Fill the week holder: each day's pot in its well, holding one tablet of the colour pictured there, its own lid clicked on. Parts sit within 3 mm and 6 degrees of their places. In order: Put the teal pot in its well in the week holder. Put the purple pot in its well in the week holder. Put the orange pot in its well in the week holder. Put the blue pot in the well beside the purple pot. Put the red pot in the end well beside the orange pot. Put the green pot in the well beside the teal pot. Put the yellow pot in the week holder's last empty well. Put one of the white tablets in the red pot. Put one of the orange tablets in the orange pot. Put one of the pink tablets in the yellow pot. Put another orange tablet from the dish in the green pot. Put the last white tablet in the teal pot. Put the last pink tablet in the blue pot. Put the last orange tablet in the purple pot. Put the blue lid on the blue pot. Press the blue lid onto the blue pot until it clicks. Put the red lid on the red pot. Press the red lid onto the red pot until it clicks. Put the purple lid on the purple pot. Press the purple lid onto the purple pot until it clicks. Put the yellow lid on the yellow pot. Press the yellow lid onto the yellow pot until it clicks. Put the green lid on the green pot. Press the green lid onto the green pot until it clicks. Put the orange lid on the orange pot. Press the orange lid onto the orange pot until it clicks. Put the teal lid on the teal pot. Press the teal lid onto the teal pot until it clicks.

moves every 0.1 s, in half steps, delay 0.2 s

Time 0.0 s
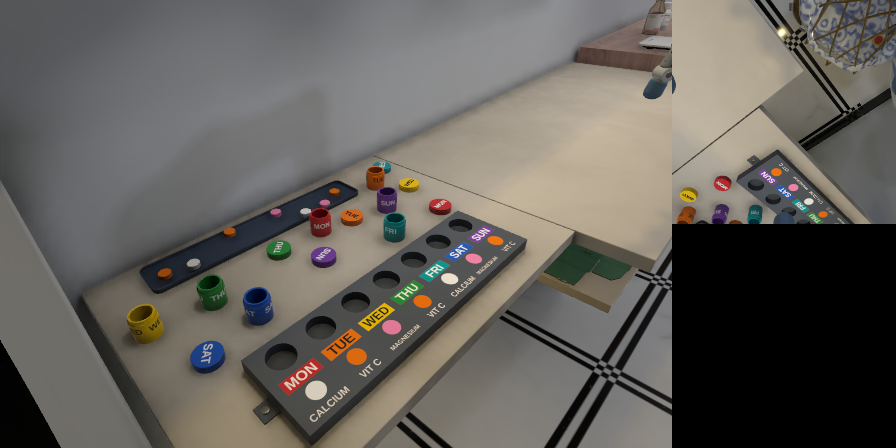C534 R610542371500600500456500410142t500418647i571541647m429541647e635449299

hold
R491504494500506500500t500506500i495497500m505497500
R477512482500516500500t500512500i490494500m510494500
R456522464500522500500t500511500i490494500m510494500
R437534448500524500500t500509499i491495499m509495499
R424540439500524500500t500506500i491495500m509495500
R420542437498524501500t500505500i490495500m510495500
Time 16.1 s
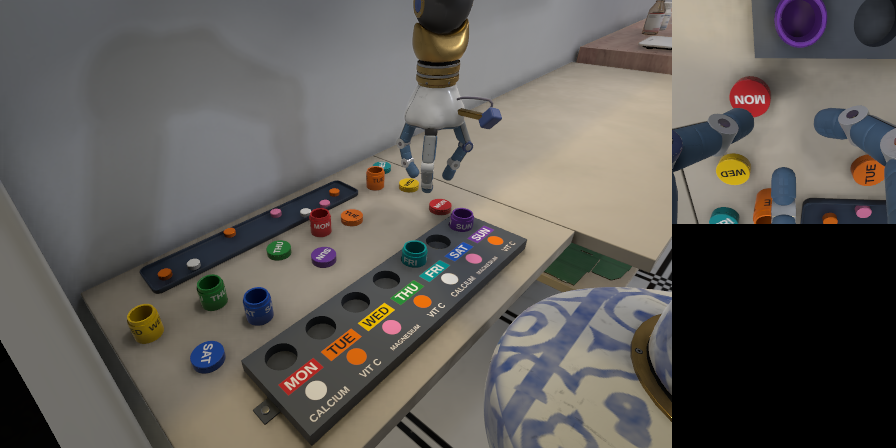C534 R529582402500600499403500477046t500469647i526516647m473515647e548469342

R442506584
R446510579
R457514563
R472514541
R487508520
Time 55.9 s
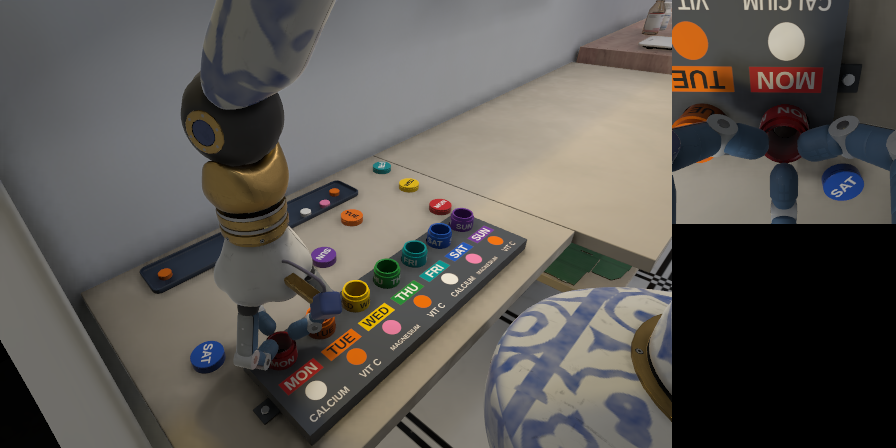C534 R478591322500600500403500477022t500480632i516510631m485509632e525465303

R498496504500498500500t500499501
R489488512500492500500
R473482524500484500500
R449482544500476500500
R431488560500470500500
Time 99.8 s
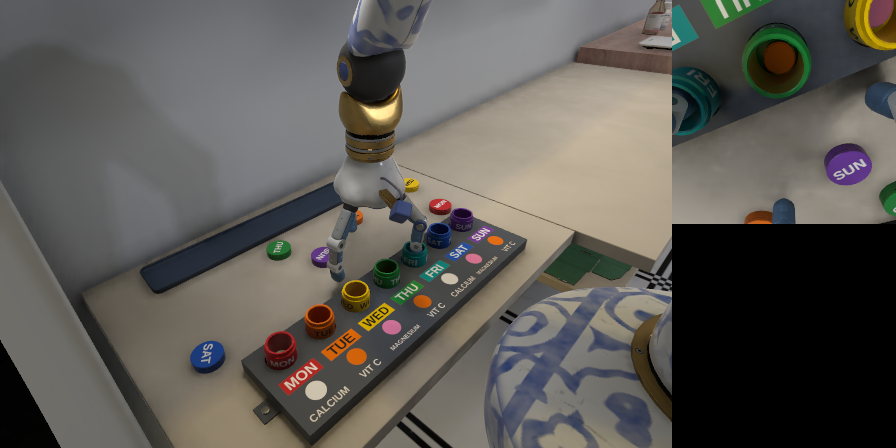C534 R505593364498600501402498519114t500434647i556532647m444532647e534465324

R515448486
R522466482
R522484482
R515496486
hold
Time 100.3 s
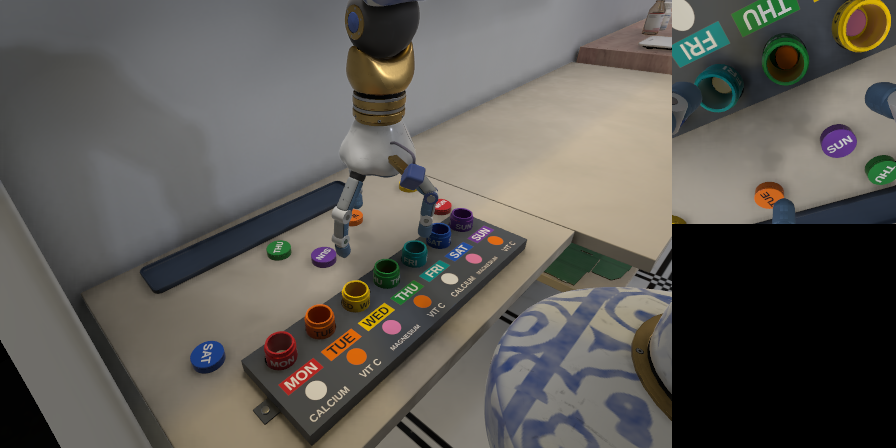C534 R508581362497600501402497519114t500434647i556532647m444532647e542458317

hold
hold
R485500495
R469500491
R447506484
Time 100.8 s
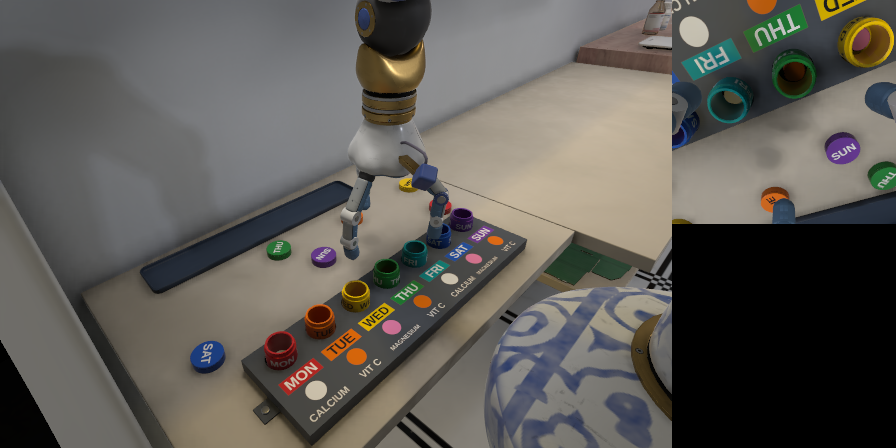C534 R509580360498600501402498519114t500434647i556532647m444532647e543457316

R435512479
R441524481
R458538486
R480548494
R492550498
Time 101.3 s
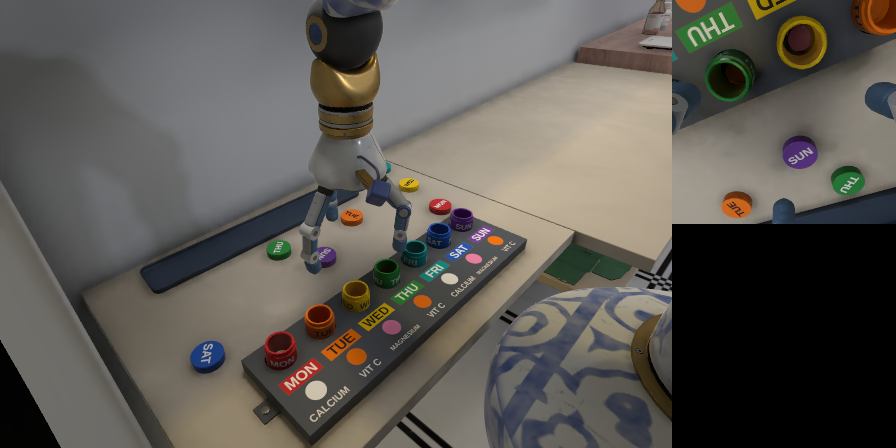C534 R497583356498600500402498519114t500434647i556533647m444532647e536461316

R500538500
R503522501
hold
R500502500
R500500500
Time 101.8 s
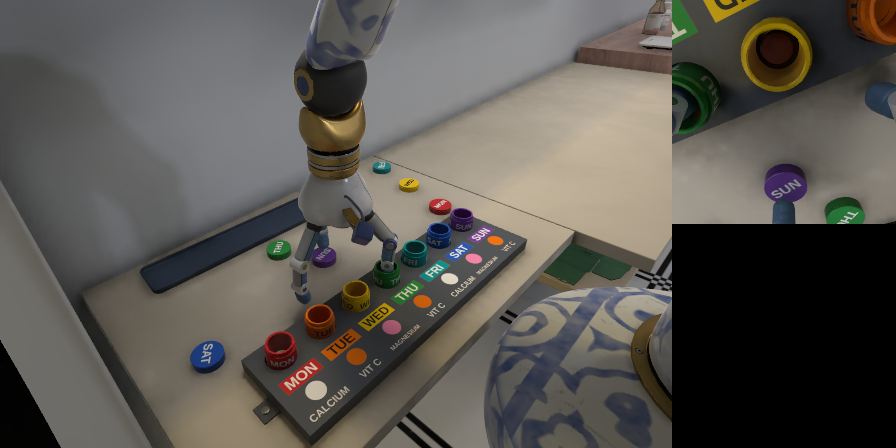C534 R494594355498600500402498519114t500434647i556532647m444532647e529466320

R502500499
R502494499
R502486499
R502468499
R502454499
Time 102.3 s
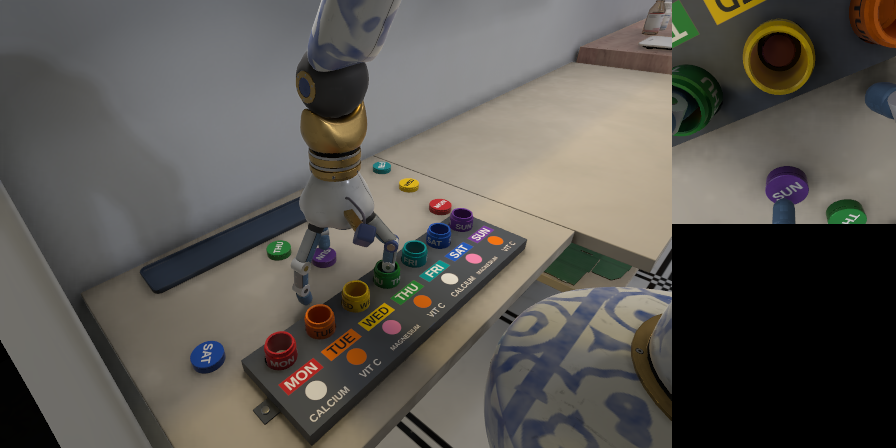C534 R494594355498600500402498519114t500434647i556532647m444532647e530466320

R507446493
R514450484
R519466478
R521486477
R515496486
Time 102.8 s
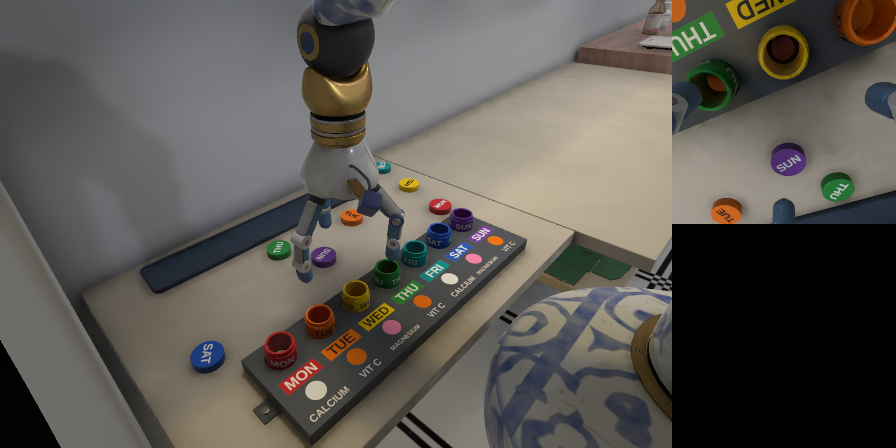C534 R496581353497600501402497519114t500434647i556533647m444532647e539459313

hold
hold
hold
R490500488
R478500476
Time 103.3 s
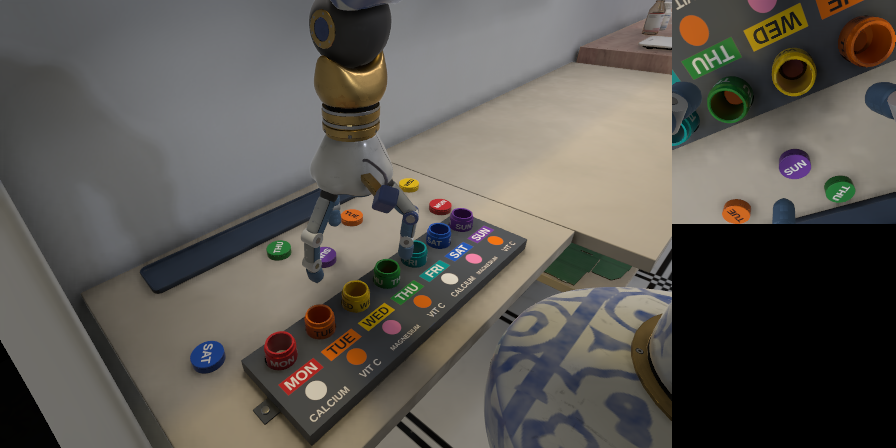C534 R499580350498600501402498519114t500434647i556532647m444532647e540458312

R463500460
R453500447e481504474
R447500441e477504472
R448500443e479506473
R458500456
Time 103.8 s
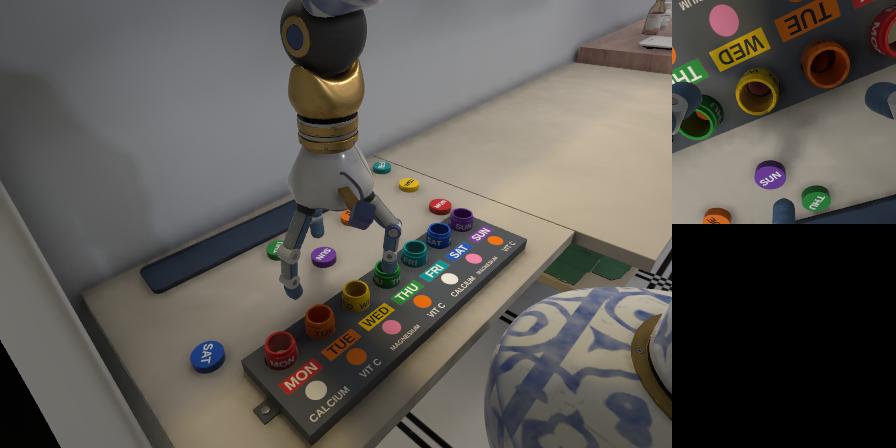C534 R490581341498600501402498519114t500434647i556532647m444532647e536458307

R471500469
R486500485
hold
R500498500
hold
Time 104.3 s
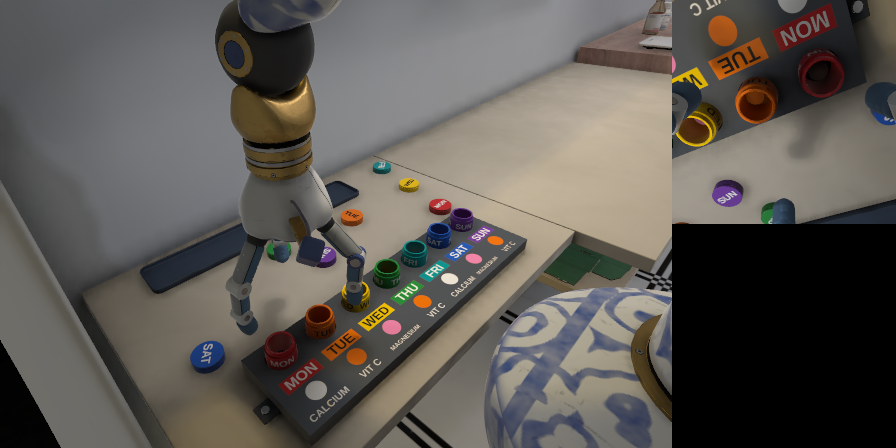C534 R482581332498600501402498519114t500434647i556533647m444532647e533460304

hold
hold
R490500504
R478502507
R465508512
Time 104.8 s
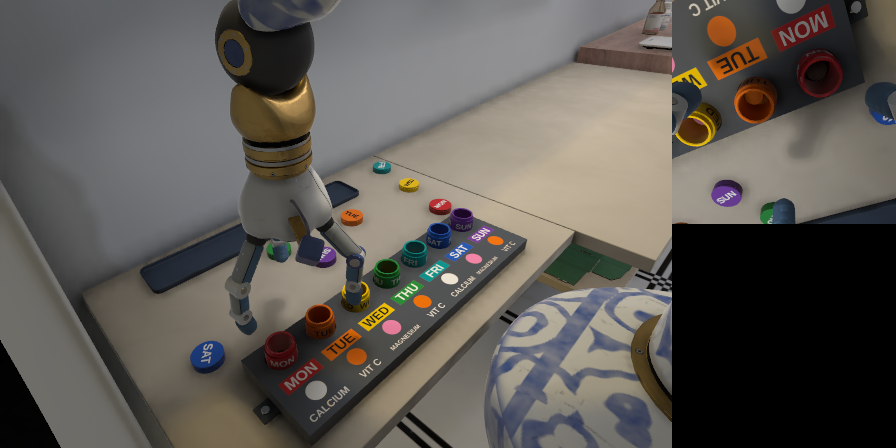C534 R482580332498600501402498519114t500434647i556533647m444532647e533460304

R458516517
R468532513501500502500
R481544507
R490546504
R497542502
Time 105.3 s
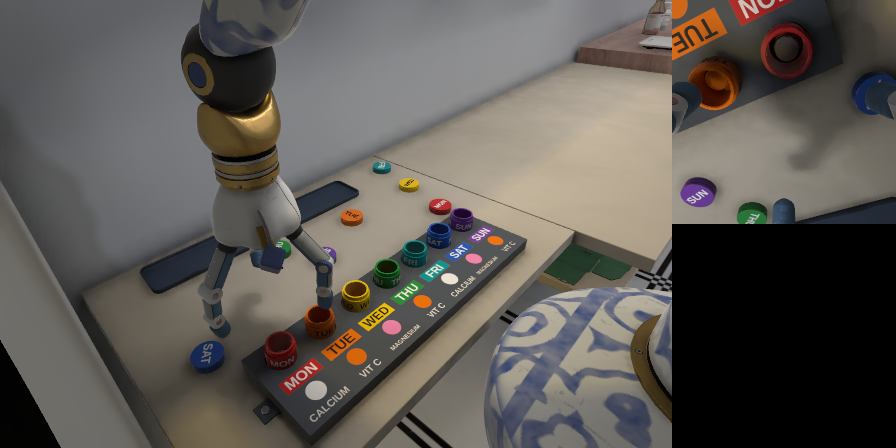C534 R474586335498600501402498519114t500434647i556533647m444532647e526464306

R502532499
R502520499
hold
R498502501
R494502499t500501500
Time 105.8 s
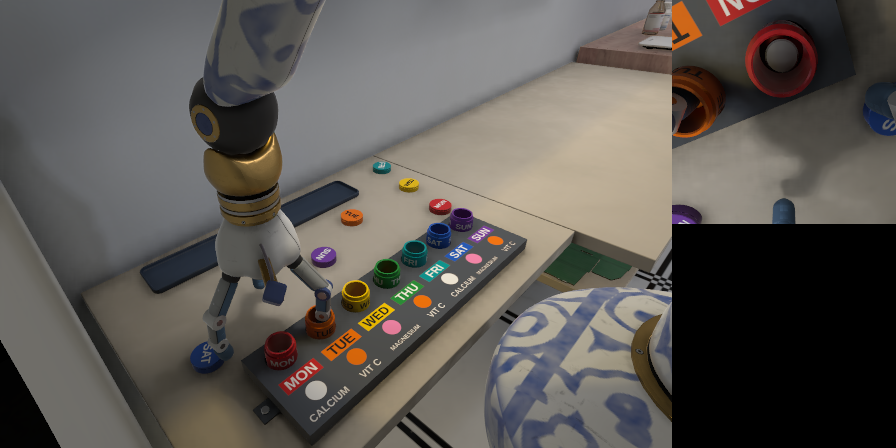C534 R473594335498600501402498519115t500434647i556533647m444532647e520469308

R493500497
R496496498t500502500
R499488498
R500468500
R502450499
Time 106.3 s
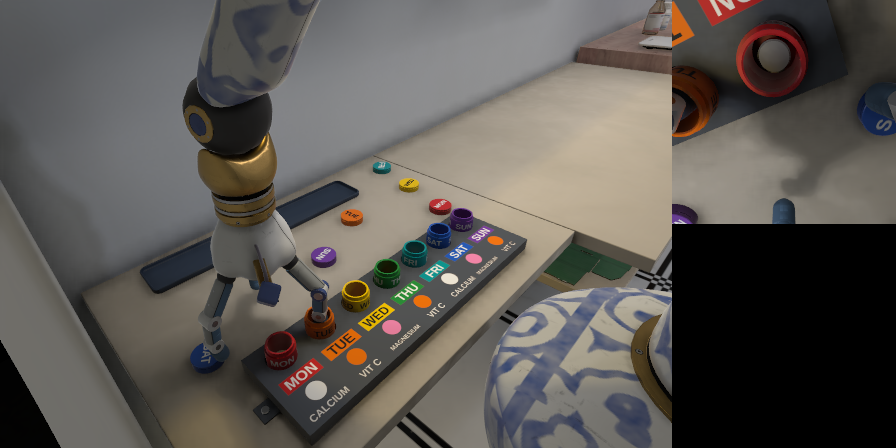C534 R472593335498600501402498519114t500435646i556533647m444532647e520469308

R509444492
R517448485
R523466481
R525486480
R515496486
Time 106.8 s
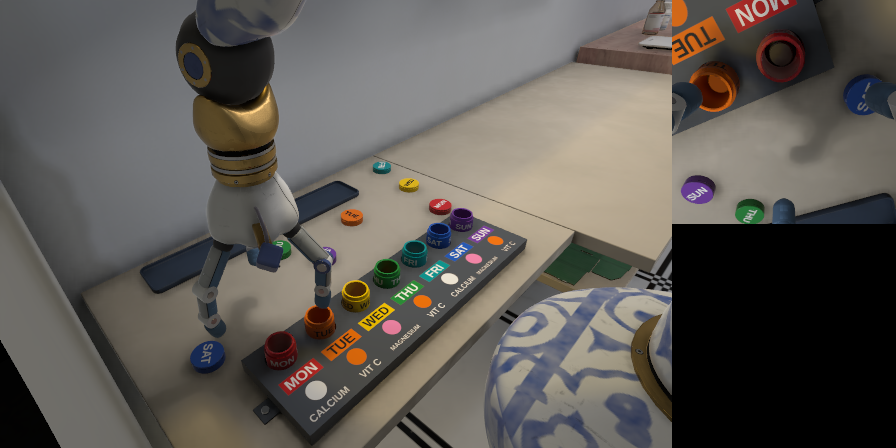C534 R474581333497600501402497519114t500435646i556533647m444532647e528463305

R506498494
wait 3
Rt500497501i503502500m497502500
Rt500492501i507504500m493504500
Rt500487500i512507500m488507500
Rt500488500i512507500m488507500
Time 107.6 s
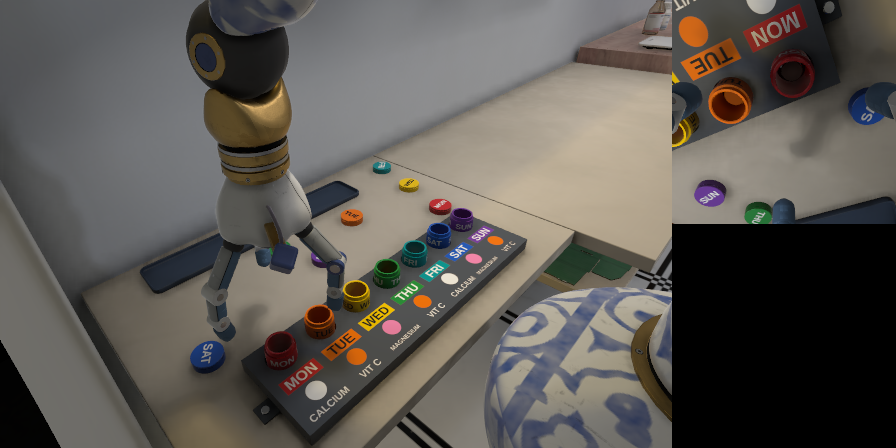C534 R477580330497600501402497519115t500434647i557533647m443533647e531461303

hold
Rt500496500
hold
hold
R489492497500498500500t500504500i497498500m503498500
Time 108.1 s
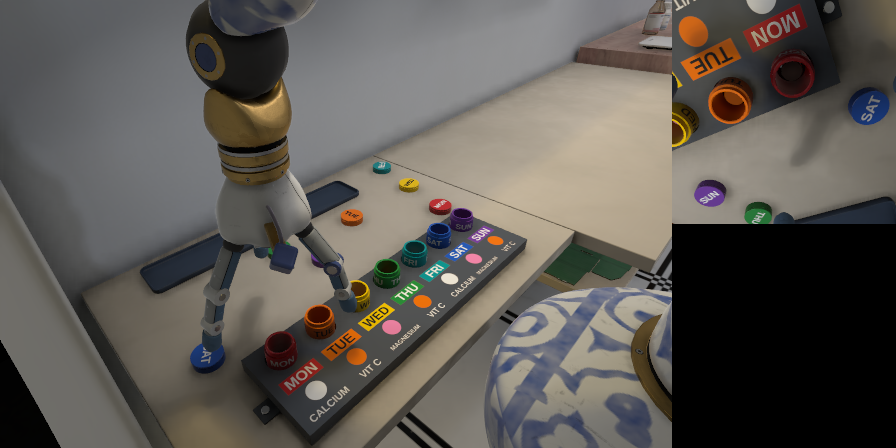C534 R477580330497600501402497519142t500418647i571541647m429541647e531461303

R472488494499494498500t500509500i492496500m508496500
R446496489499490498500t500511499i490494499m510494499
R425512486499488498500t500510499i491495499m509495499
R423536482499486498500t500507499i491495499m509495499
R431552484499486498500t500506500i490494500m510494500
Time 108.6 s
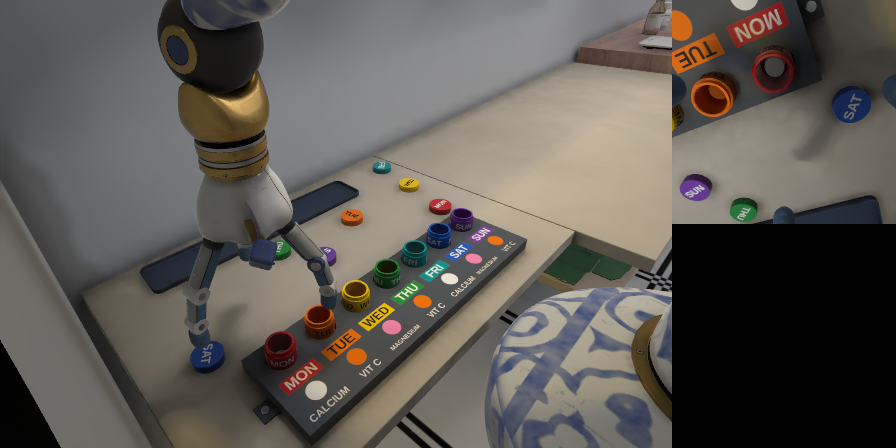C534 R469580328499600500401499514127t500428647i562536647m438536647e525465303

R453552489500488500500t500505500i489494500m510494500
R472540494500492500500t500506500i489494500m511494500
R489522497t500507500i489494500m510494500
Rt500508500i490494500m510494500
Rt500509500i490494500m510494500
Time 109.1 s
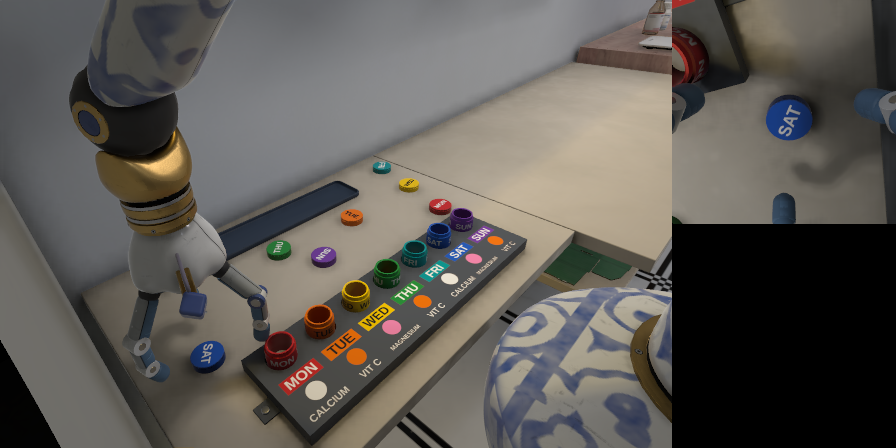C534 R456591325501600499400501504097t500438646i547527646m453527647e513475305

Rt500509500i490494500m510494500
Rt500509500i490494500m510494500
Rt500509500i491495500m509495500
Rt500512500i496497500m505497500
Rt500512500i497498500m503498500
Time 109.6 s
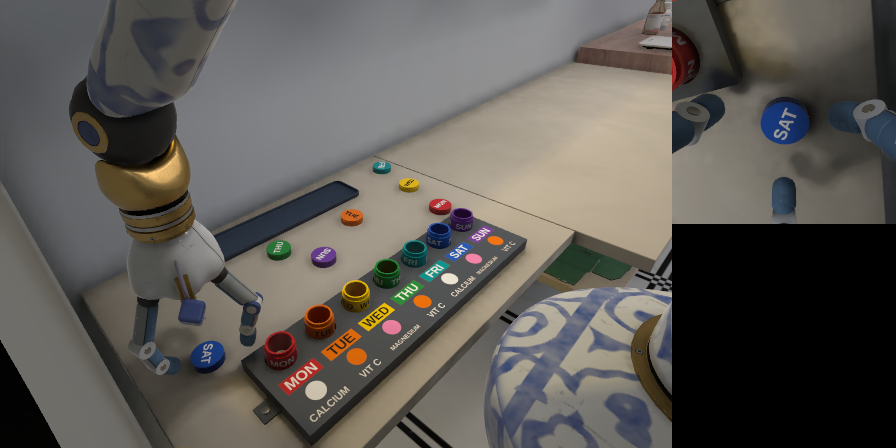C534 R456591325500600499400500504066t500452646i532519647m468519647e513475305

Rt500508500i500499500m501500500
Rt500502499i494496498m506496498
Rt500501500i499500500m501500500
Rt500502500i498499500m502499500
R500502500t500507499i494497498m506496498
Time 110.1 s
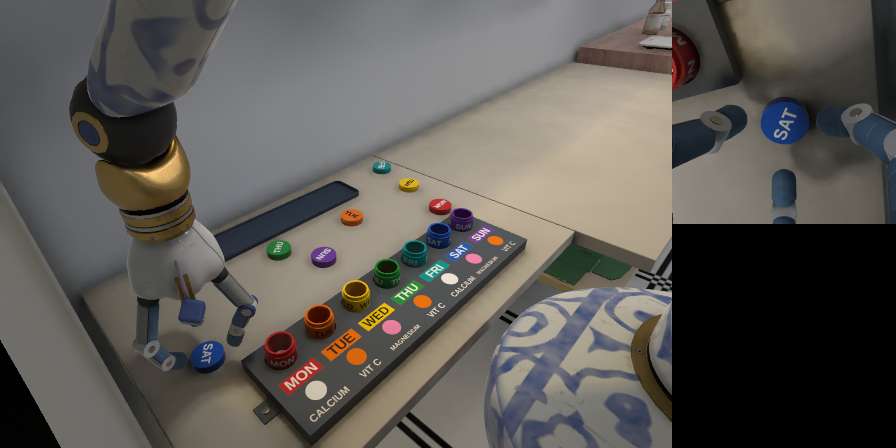C534 R456591325500600499400500504048t500464646i526515646m474515646e513475305

R500510500501498502500t500501500i501501500m499501500
R500520500t500501501i503502501
R500528500e485514495
R500530500t500502501i499499501m501499501
R499520498t500505500i496498500m503498501
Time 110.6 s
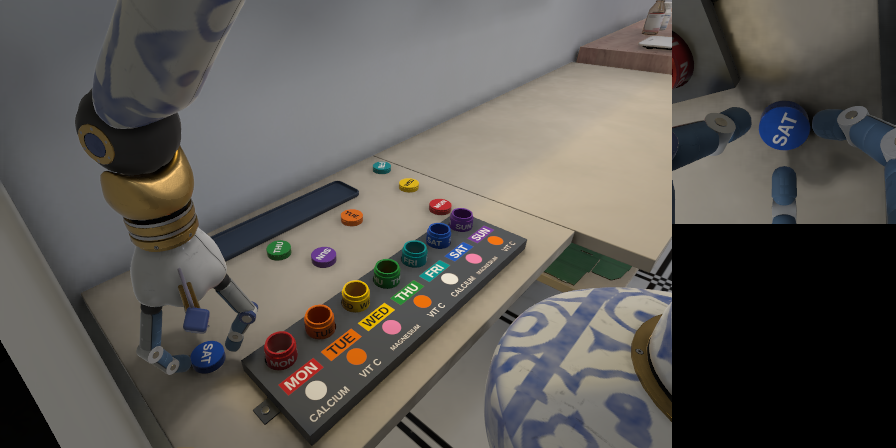C534 R456594325500600500400500503046t500467647i526515646m474515646e513475305

R500512500t500506499i496497500
Rt500506500i496497500m504497500
Rt500505500i496498500m505497500
Rt500505500i496498500m505497500
Rt500503499i497499499m503498499
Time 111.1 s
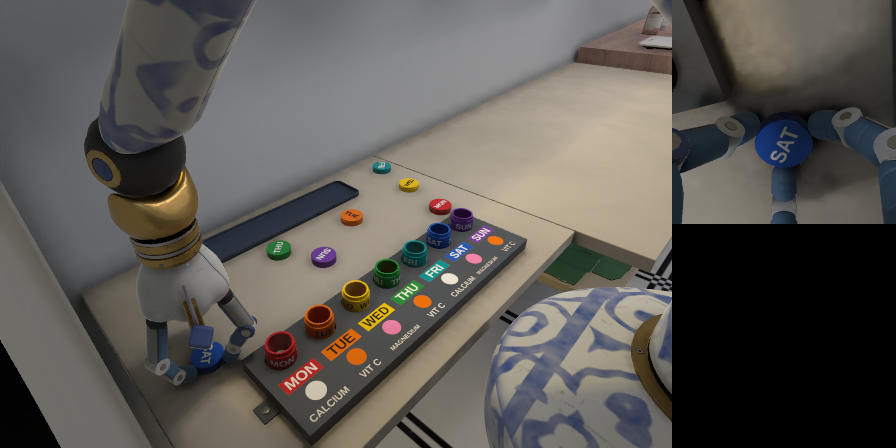C534 R456598325499600500400499503036t500475647i522513647m477513647e510478304

R501498502t500507497i491495496m509494496
R504484502t500512494i485491492m515491492
R510466505500498500500t500513494i483490492m518490491
R529450517500496500500
R551442532500496500500m517491492
R570450544500494500500
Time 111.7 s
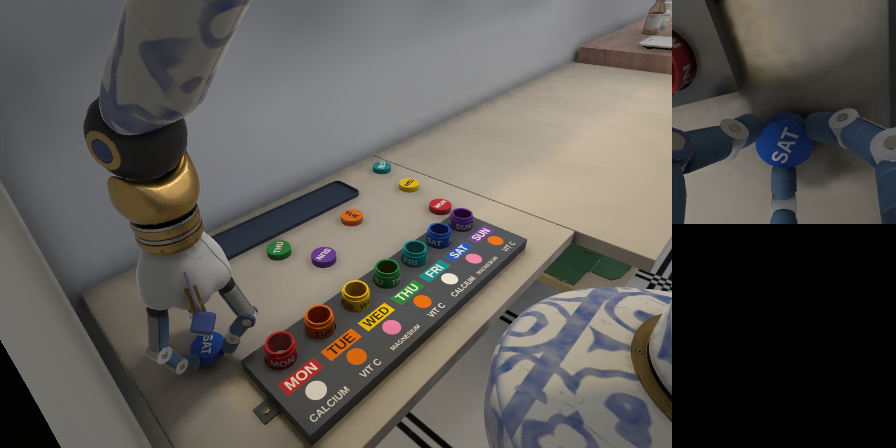C534 R458592327499600500400499502032t500477646i521512646m479512646e514473305

R580466549499492498500
R585482553499492498500
R587492556501492497500
R589498555501490497500
R588500554499490498500
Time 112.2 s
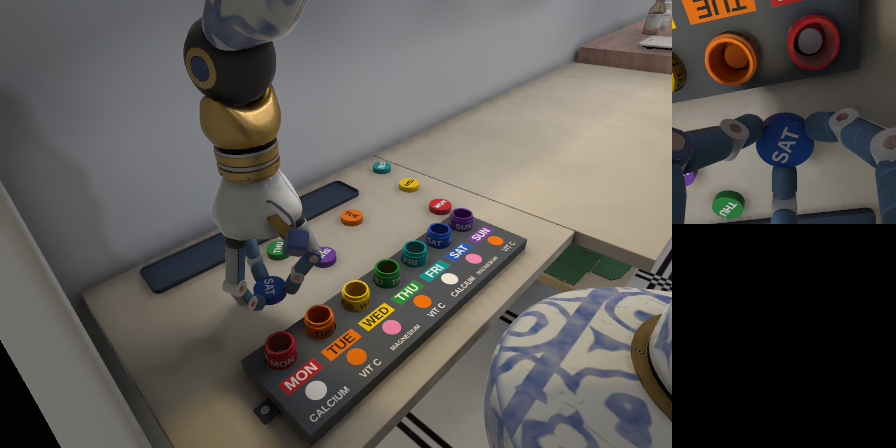C534 R479584340499600500400499495032t500477646i522512646m479513646e529463310

R588500554500490500500
R587500556502488499500
R587502556501488497500
R587502556499490498500
R588502554500492500500
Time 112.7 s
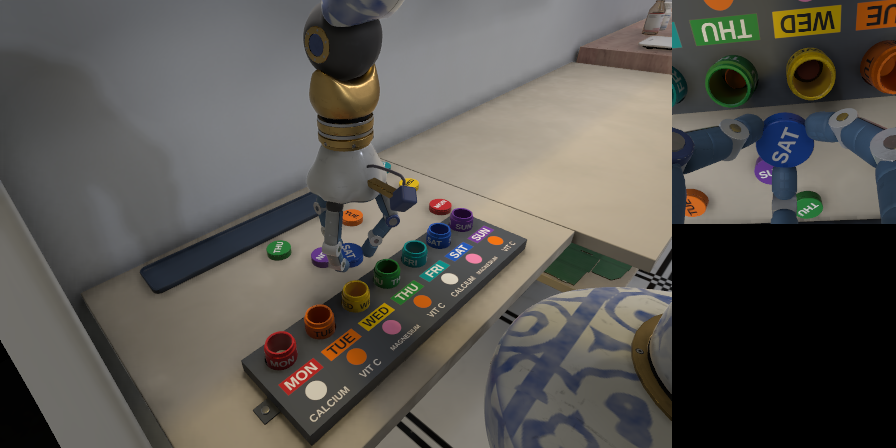C534 R502584355499600500401499485032t500477646i522512646m479513646e540459317

R588502554502494499500i483492492m516490492
R585502553502494499500
R581502551501494497500
R565502540
R543502527e507502512
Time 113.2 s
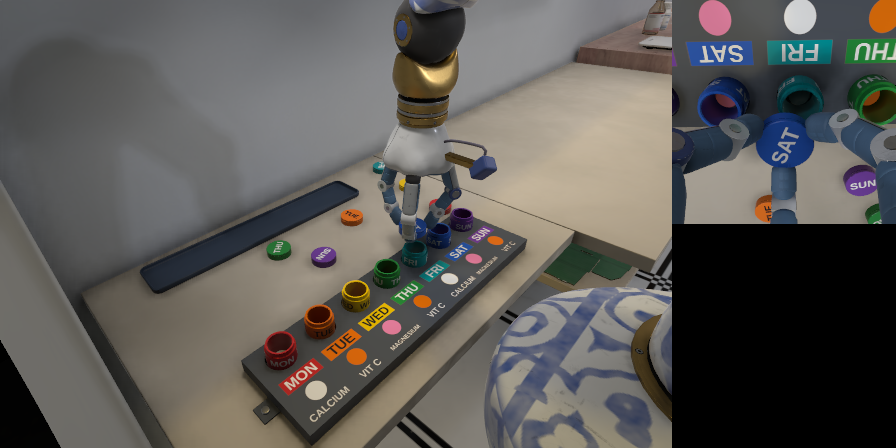C534 R523584368499600500402499479032t500477646i521512646m478512646e548458323

R520502513500498500500e500502504
R507500503
hold
hold
R503508498
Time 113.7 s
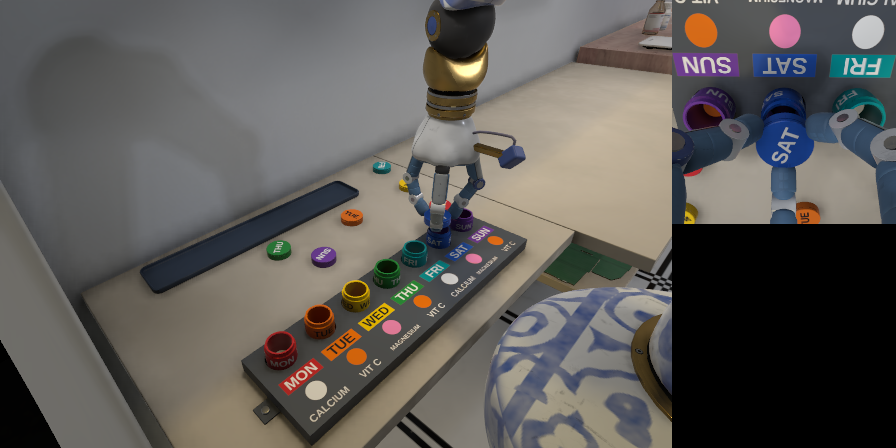C534 R531585373499600500403499477032t500477646i521512646m478512646e551459326

R507514496
R505514497
R502512499
R500510500t500511496m517491492
R500508500t500508497i487493494m513493494
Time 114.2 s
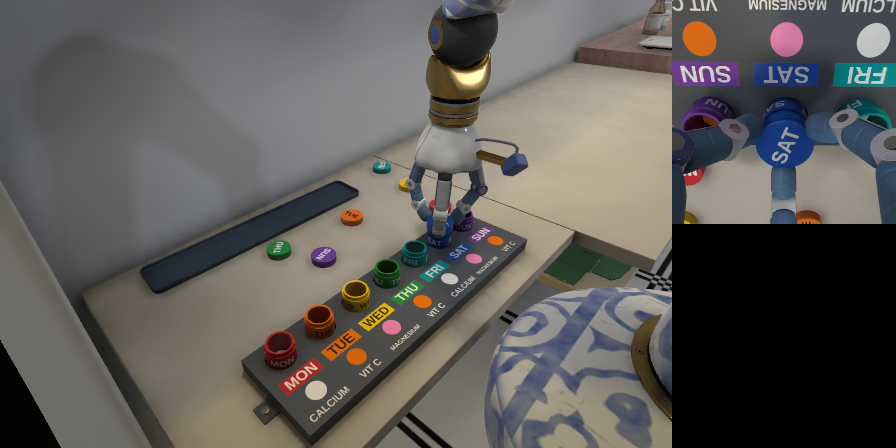C534 R532587372499600500403499477032t500477646i521512646m478512646e551459327

R500504500t500503499i496498498m505498498
R500502500t500499500i500501500m499500500
Ri501501500m499500500
Rt500498500i501501500m498501500
Rt500498500i502501500m498501500
Rt500495500i505503500m495503500
Rt500495500m496502500
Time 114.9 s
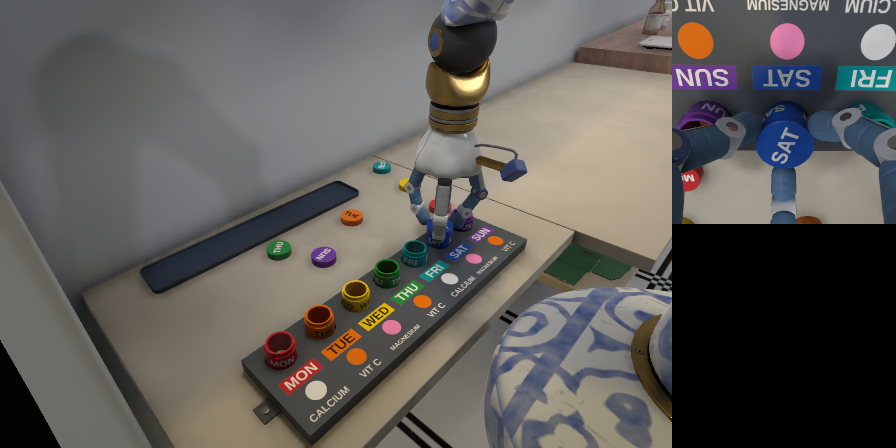C534 R532589372499600500403499477038t500474646i523514646m476514647e550460328

Rt500496500
hold
R500492500
R499484498t500502500i498499500m503499500
R499482498t500508500i493496500m508496500
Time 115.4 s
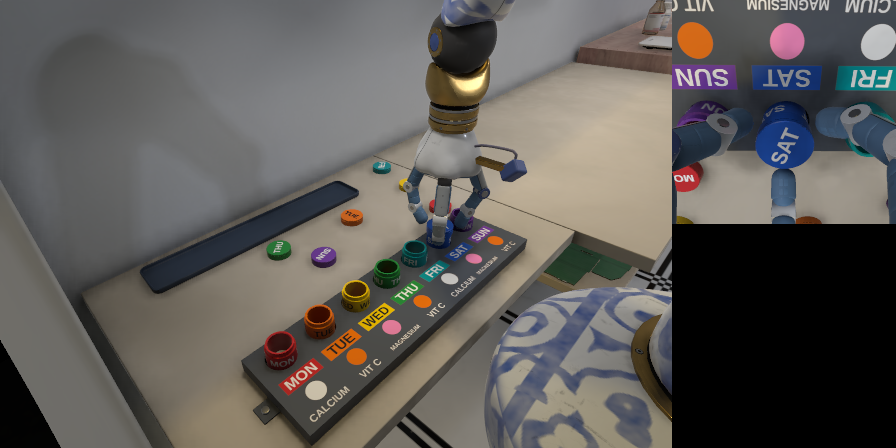C534 R532588372499600500403499477048t500469646i528516646m472516647e550460328

R502484499t500511500i490494500m511494500
R501486502t500511500i490494500m511494500
R500490500t500512500i490494500m511494500
R500496500t500501500i498499500m502499499
Rt500504498i494496497m507496496
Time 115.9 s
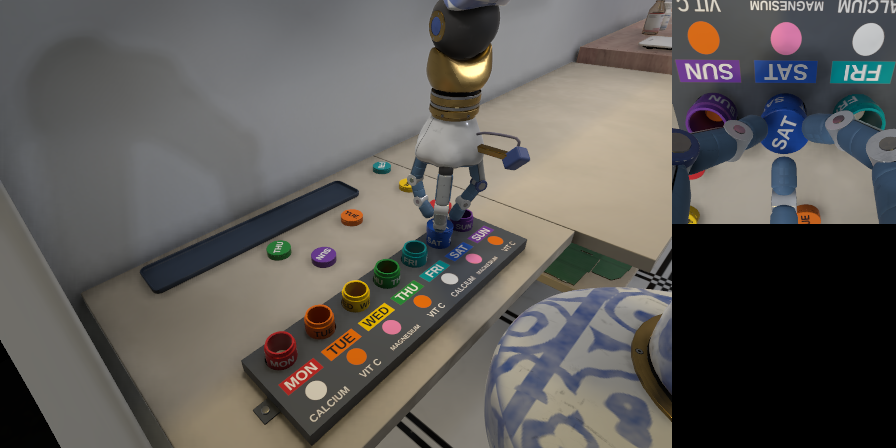C534 R532585372499600500403499477024t500481646i518510647m483510647e551458326

R500502500t500504500i496498500m503498500
R500504500t500504501
R500506500t500503501i498499501m501499501
R500506500t500504500i496498500m504498500
R500510500t500505500i496498500m504497500
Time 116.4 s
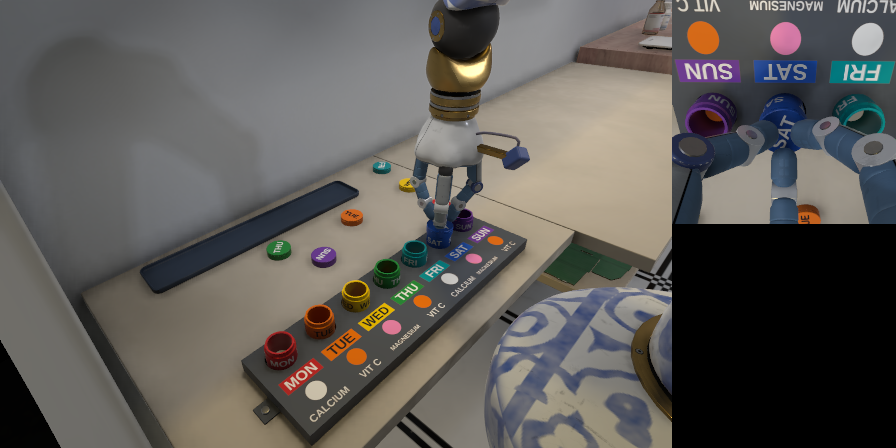C534 R532585372499600500403499477010t500487647i512507647m489506647e551458326

R500514500t500505500i496498500m504498500
R500520500t500505500i496498500m504497500
R500526500t500504500i496497500m504497500
R498528501
R498528501t500502499i499498499m502498499
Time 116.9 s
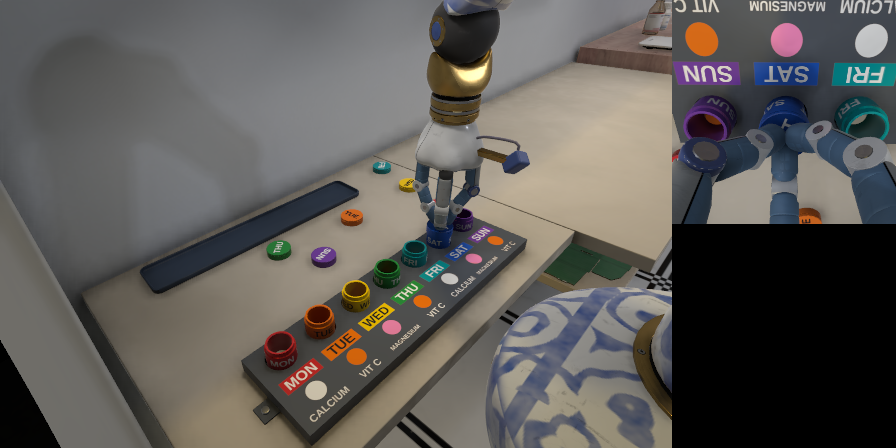C534 R532586372499600500403499477000t500493647i508505647m493505647e551459327

R498522501t500506497i494496496m506496496
R498516501t500509496i490494494m510494494
R500506500t500510495i488493493m512492493
R497498499500500500500t500509496i489493494
R497494499t500500498i497497497m503497497
